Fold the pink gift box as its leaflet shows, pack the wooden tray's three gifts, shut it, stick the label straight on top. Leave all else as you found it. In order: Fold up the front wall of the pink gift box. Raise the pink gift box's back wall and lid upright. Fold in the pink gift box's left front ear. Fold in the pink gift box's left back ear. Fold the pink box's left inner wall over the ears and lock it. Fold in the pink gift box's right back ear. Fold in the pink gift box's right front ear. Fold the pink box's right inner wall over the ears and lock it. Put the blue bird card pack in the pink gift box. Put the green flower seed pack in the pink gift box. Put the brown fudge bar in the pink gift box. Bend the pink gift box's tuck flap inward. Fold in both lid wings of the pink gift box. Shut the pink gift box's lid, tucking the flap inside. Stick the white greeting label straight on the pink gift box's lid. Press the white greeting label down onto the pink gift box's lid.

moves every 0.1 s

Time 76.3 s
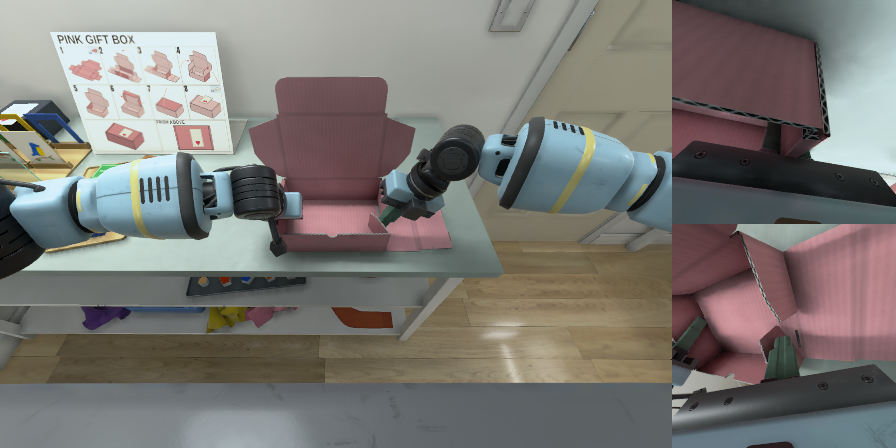C553 R523610337458590506591542498000e609548289 L469617348501586551400501500009e398555292 E500553

R479499490e490496507
R484499488
R486500484
hold
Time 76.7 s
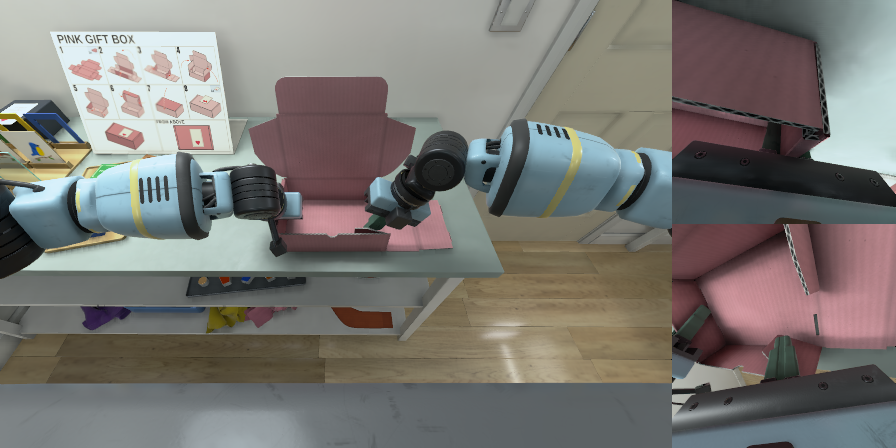C553 R516610331458590506591542498000e606547291 L470617348501586551400501501009e398555292 E500553

R505500504
R519501515
R532502518
R539500516500500503500
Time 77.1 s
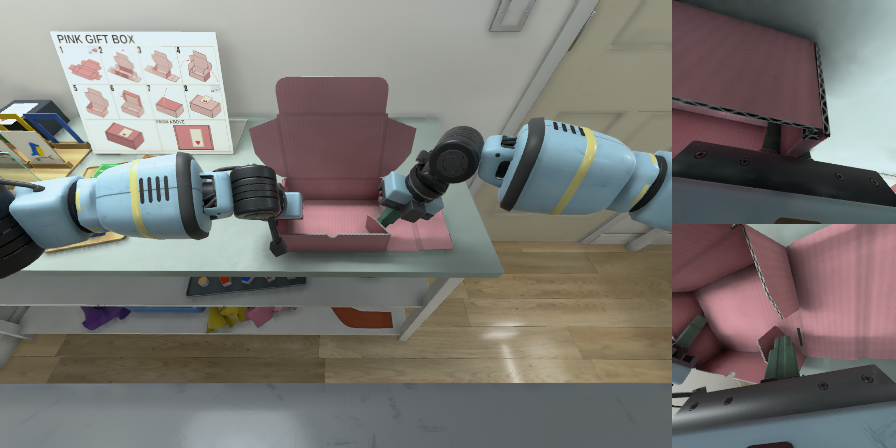C553 R526610337457590506590543498000e609548289 L470617348501586551400501501009e398555292 E500553

R541495513501501508500e529502478
R543493510502501511500
R543492508501500513500
R544496506500500511500
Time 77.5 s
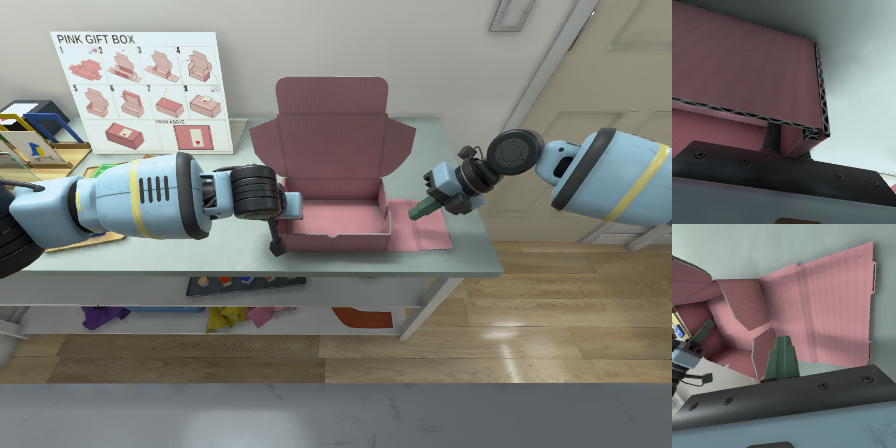C553 R545607340443582508582557498000e621550278 L470617348501586551400501501009e398555292 E500553

R546500505498499506500
R546503504497498503500
R547504504497497502500e509500488
R542504503497498502500e506500492
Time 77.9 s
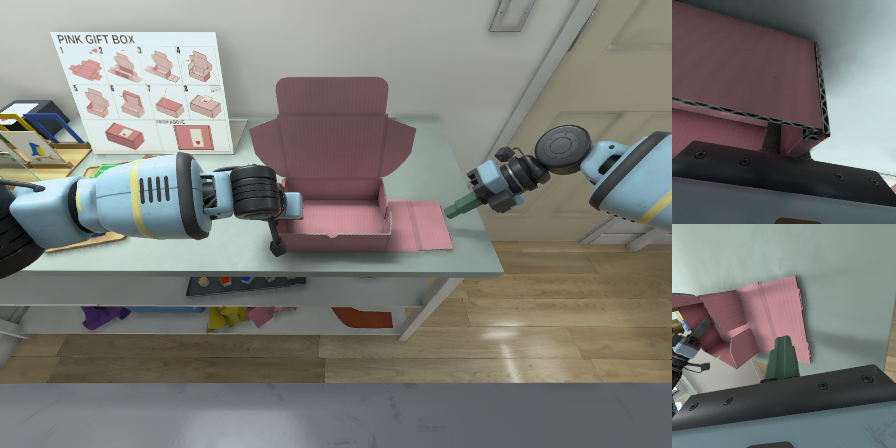C553 R565608342439579504579561499000e627552271 L470618348501586551400501501009e398556292 E500553

R532503502498498501500e503500496
R519503501498499500500
R508501501
hold
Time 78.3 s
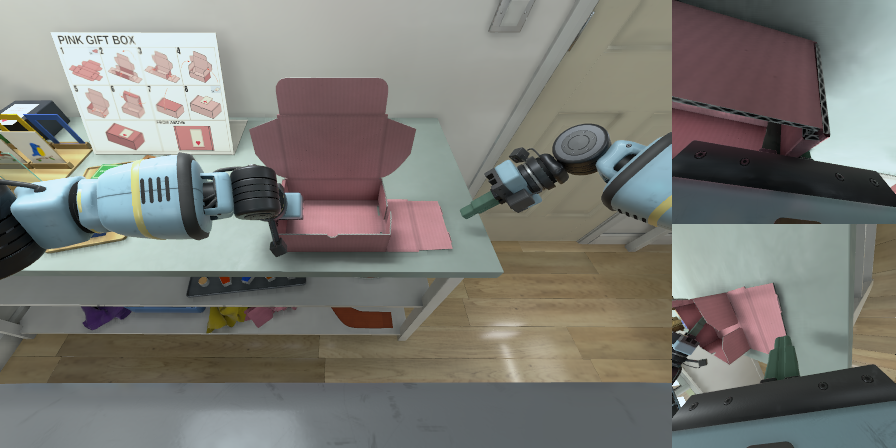C553 R572609342439579502579562498000e628552270 L470618348501586551400501501009e398556292 E500553

hold
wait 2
R499500500
R498499500
R499499500
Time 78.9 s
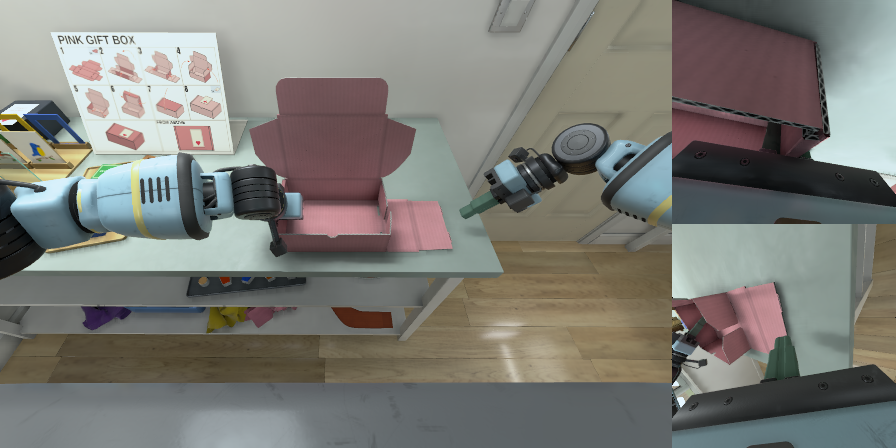C553 R572609342439579502579561498000e628552270 L470618348501586551400501501009e398556292 E500553

hold
hold
R498506501500499501500 L501503500501500497500
R496512503 L500503499501500495500
R495514503500499501500 L500503500501500493500
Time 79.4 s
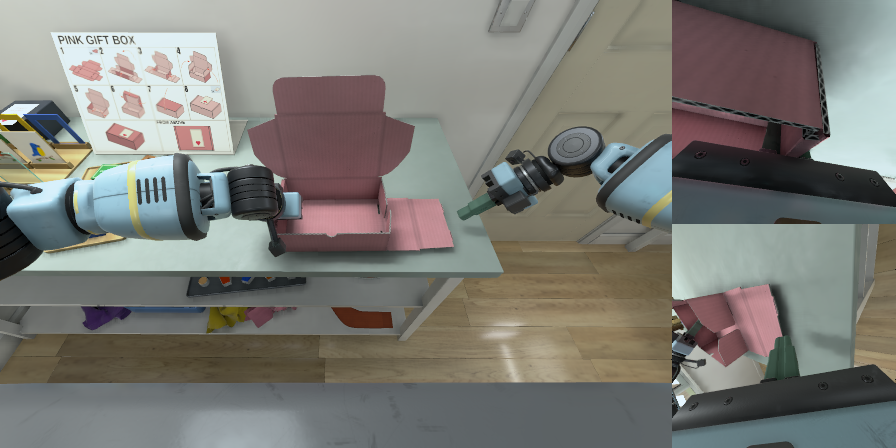C553 R571612343438578501578562499000e627553270 L469618348504586551400504501009e397556291 E500553

R495511503 L500503500501500493500
R494508502500500501500 L500503500501500494500
R493506502500500501500 L500503500501500494500
R492503501500500501500
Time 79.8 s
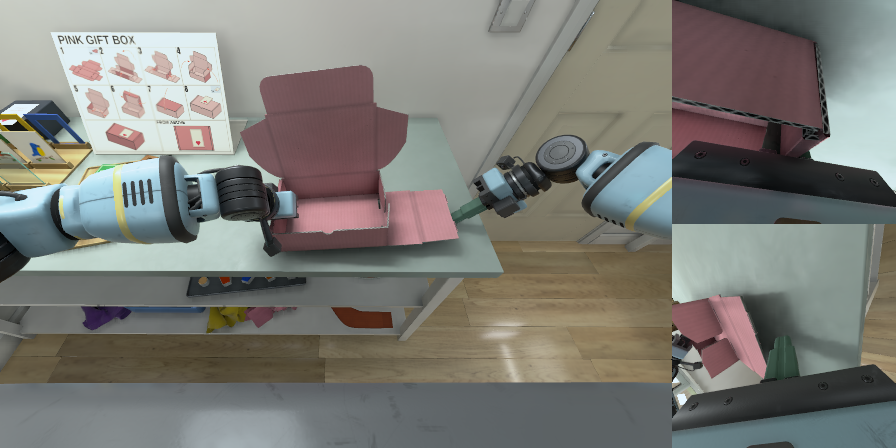C553 R569615344437578501578563499000e625556272 L469618348512585551401513501009e393557289 E500553

R490501501500499501500
R490501500
R490500500500500501500
R493496500500501504500 L501504500501500503500
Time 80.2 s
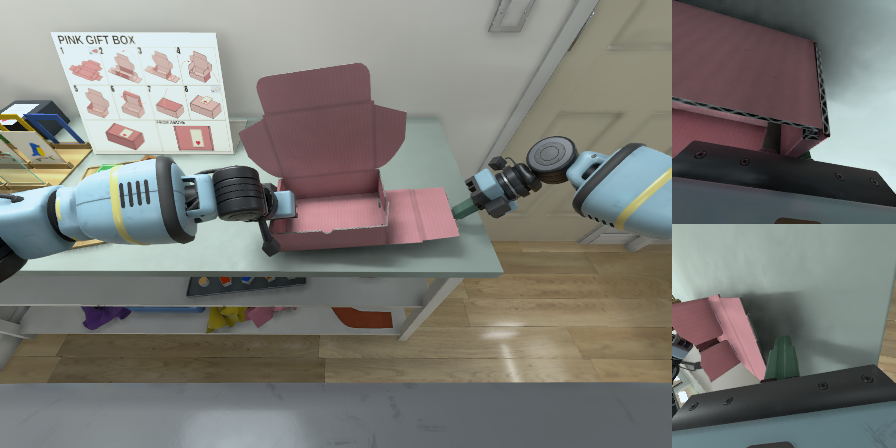C553 R564616344436577500577564500000e624557273 L469618348513585551401514501009e393557288 E500553

R496492501500500506500 L502504500501500507500e510497507
R497489501500500508500 L502504500501500508500e512496508
R494486500500500509500 L502504500501500507500
R491482500500500508500 L501504500501500505500
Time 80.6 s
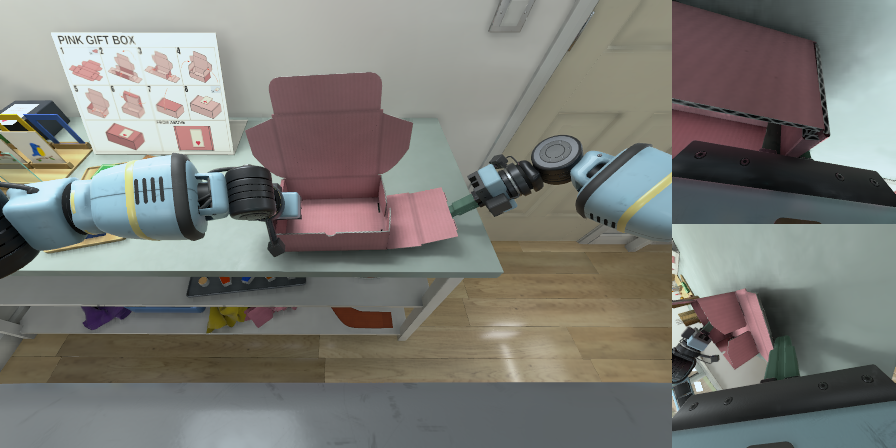C553 R562611344428569501569572500000e625558272 L470618348504586551400503501009e397555291 E500553

R488478500500500507500e502495500
R487478500
R487481500500500502515
R485486500
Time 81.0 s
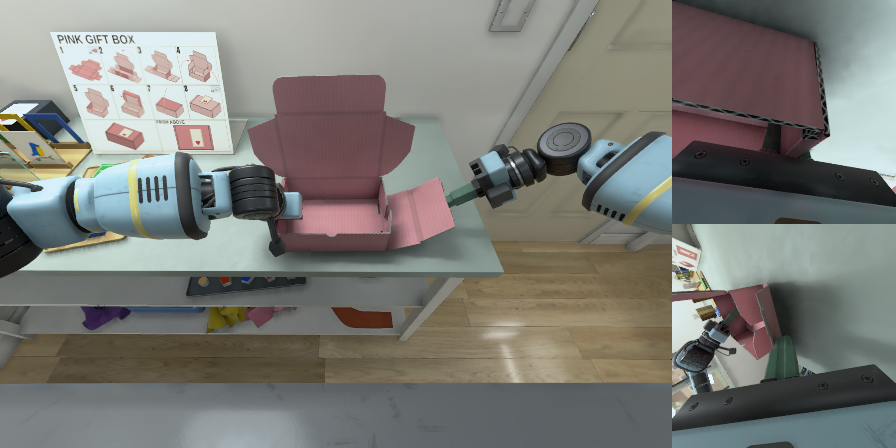C553 R557602344423564501564577500000e625555272 L470617348502586551400502501009e397555292 E500553

R482493500500500500535
R480497500
R480498500500500500526
R480498501
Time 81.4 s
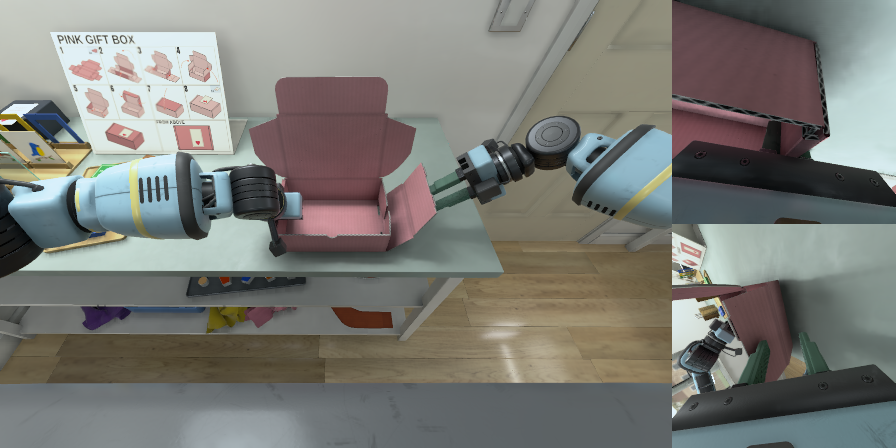C553 R549599344423564501564577500049e624555274 L470617348502586551400501501009e398555292 E500553

R479497501500500500515
R477496500e492495510
R477495500500500500504
R476497500
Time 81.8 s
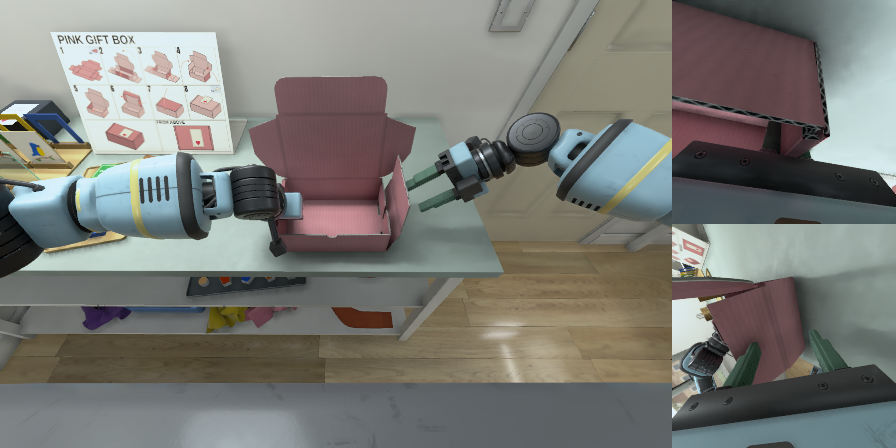C553 R540597344423564501564577500068e621554278 L470618348502586551400501501009e398555292 E500553

R476500500500500500504
R477503500
R479505500500499499500
R482506500500499493500
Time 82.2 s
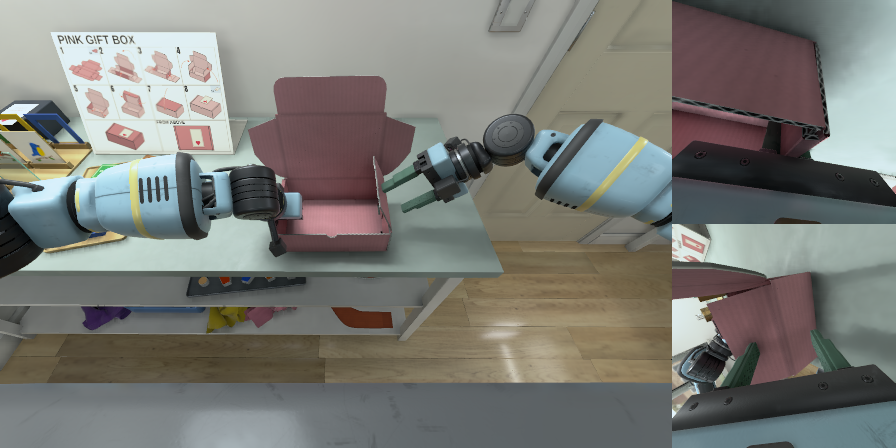C553 R530598344423564501564577500072e616555282 L470618348502586551400502501009e398555292 E500553

R485506500500500486487
R490508500500500483500
R495511500501500481487e484479515
R500513501504500480500
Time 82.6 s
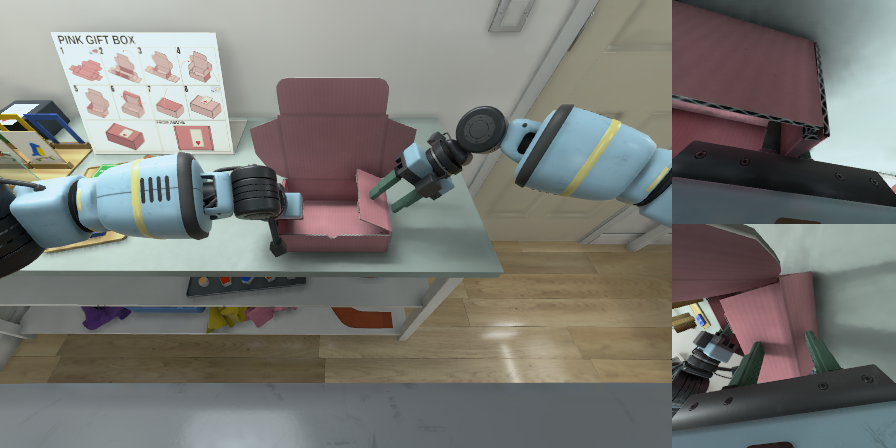C553 R525601344440580501580560500058e610548288 L470618348501586551400501501009e398555292 E500553

R501511501507501480495
R501510500510501481500
R501509500511502481494
R501509500512503481500
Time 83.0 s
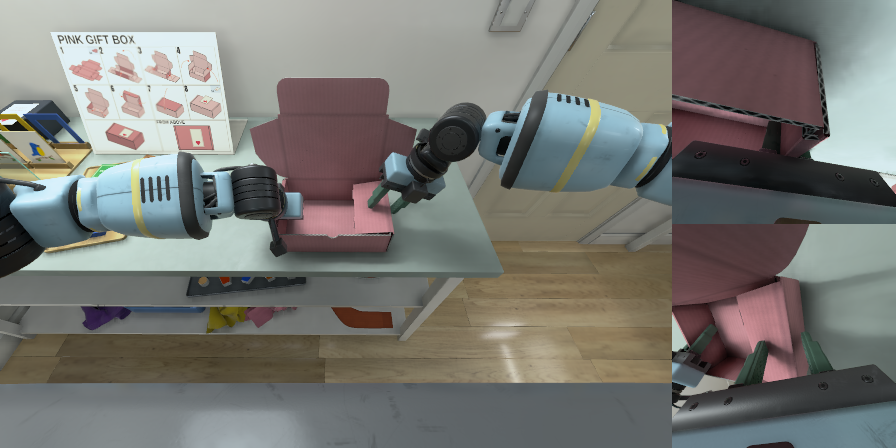C553 R525605344464592514593535504047e605540292 L470617348501586551400501501009e398555292 E500553

R501509501514504481496
R501511501515505481500e479484510
R502511501516505482497
R502512501515504487500
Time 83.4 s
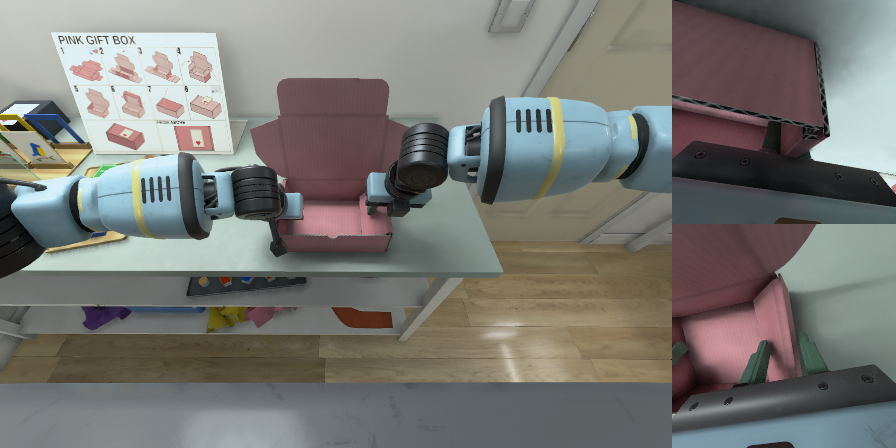C553 R526609344491593536600508502041e597534296 L470618348501586551400501501009e398555292 E500553

R502513502514504492495
R503514509512502496500
R503512516509501498495
R503509513505500499500
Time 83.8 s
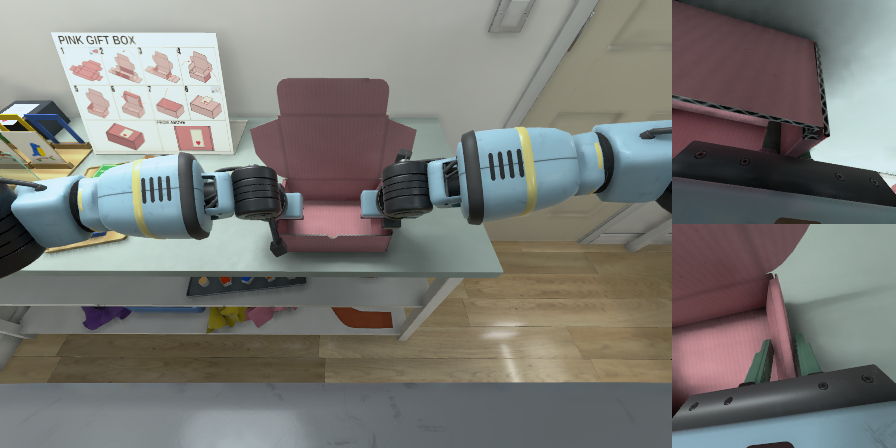C553 R526613347500586552600501500031e593537297 L470618348501586551400501501009e398555292 E500553

R503507506
R505505503
R507504502
R508503502e503498499
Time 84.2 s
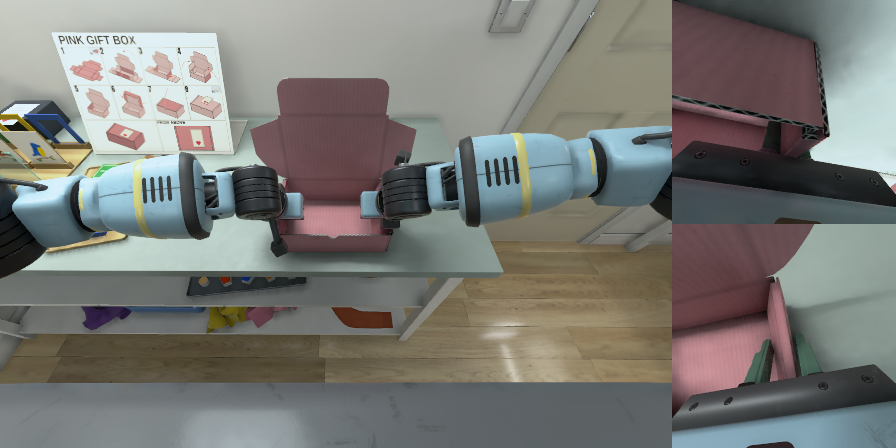C553 R526615348499585553600501501032e594538297 L470618348501586551400501501009e399555292 E500553

R509503502500501499468e503497499
hold
R508503502499502498500
L498504500
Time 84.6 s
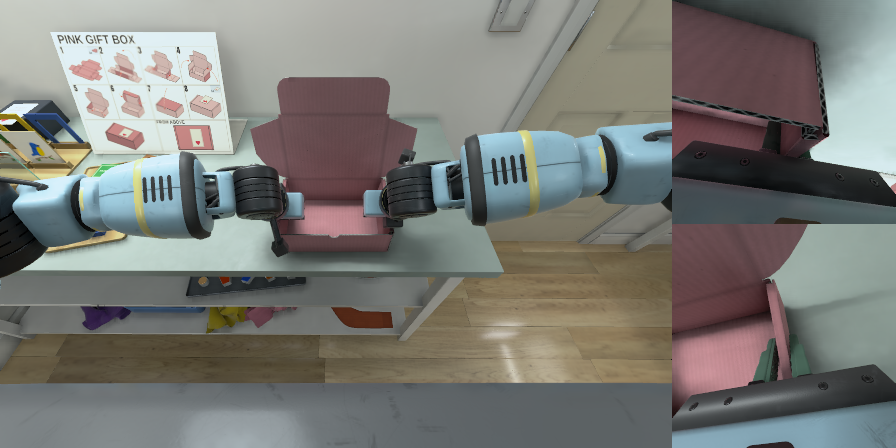C552 R528614349499584554600502499009e595536297 L470617348501586551400500501009e398555292 E500553

hold
hold
hold
hold
R501507501499500499510
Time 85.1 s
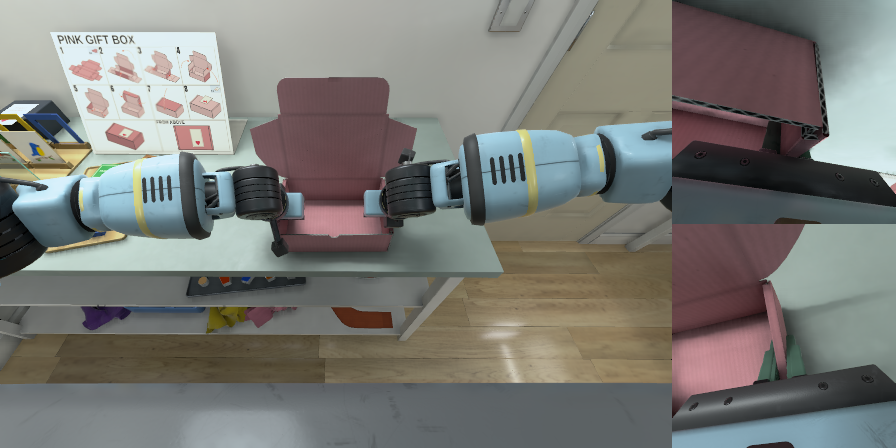C553 R528614348500584554600501499009e594536297 L470617348501586551400500501009e398555292 E500553

R501509501
R501511501
R500509501
R500510500
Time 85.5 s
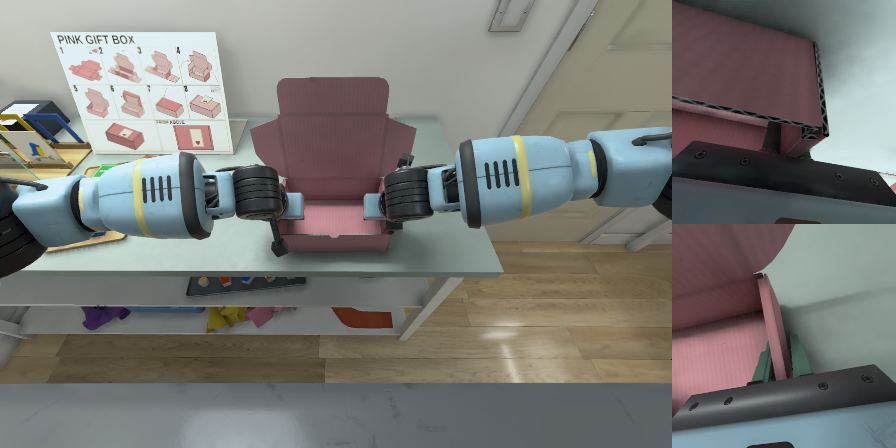C552 R528616349500585553600500499019e594538297 L470617348501586551400500500009e398555293 E500553

R501513501500500500492
R501514501
R502516501
hold
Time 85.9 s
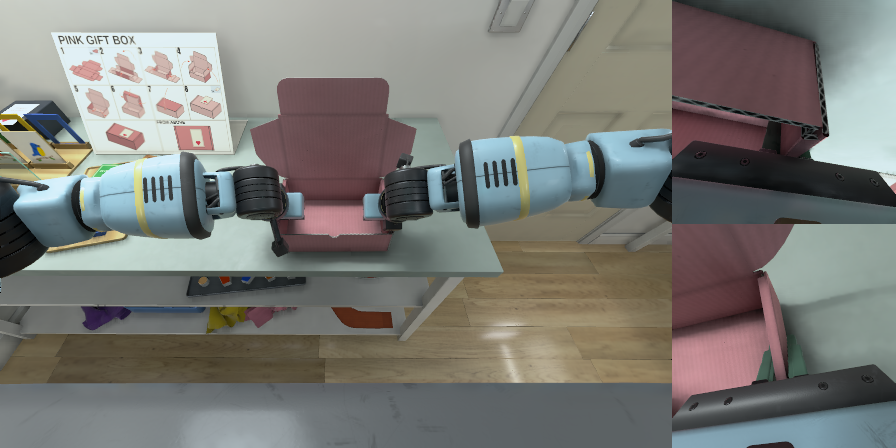C552 R528617349500586552600501500011e594538298 L470618348501586551400500500009e399555293 E500553

hold
hold
R498508505502500500500 L492503507502500499500
R492502509501500500500 L485502515
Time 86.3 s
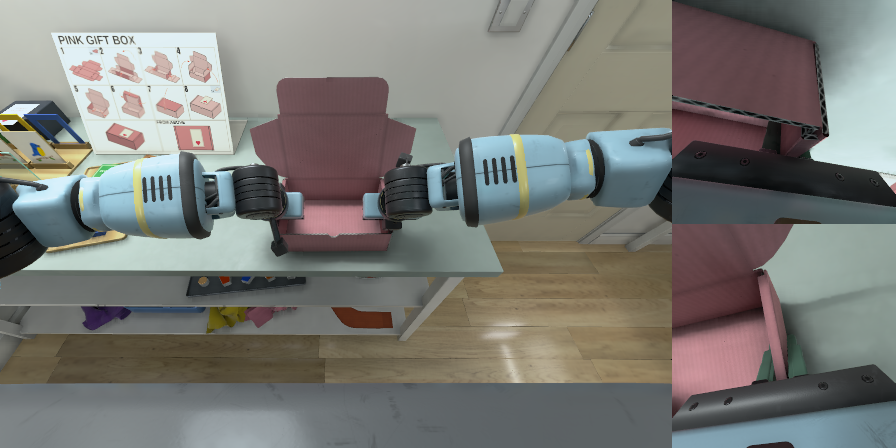C552 R527617349499586551600501500011e593538298 L469617349501586551400500501009e398555293 E500553

R486499516 L477502524503500500500
R482499520e479500507 L472501527
R478499523e473500508 L470501528
R475500527 L469501529
